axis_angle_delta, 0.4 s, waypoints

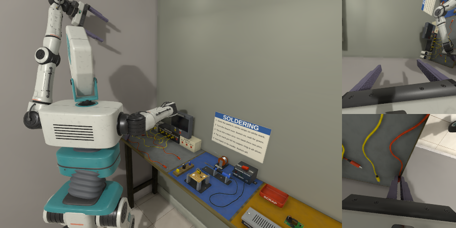R 540 -43 829, 33 41 -85, -79 62 0, 10. L 452 41 1615, 62 -64 -45, -51 10 -85, 128. Base. Camera -722 -426 1516, 94 2 -34, 4 -100 4

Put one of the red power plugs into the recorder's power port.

right position: -1.2 -8.5 4.8; rotation: 0.11 0.09 -0.99 23.4; gripper: 0.0
left position: -0.1 0.0 0.0
base: 0.0 0.0 0.0
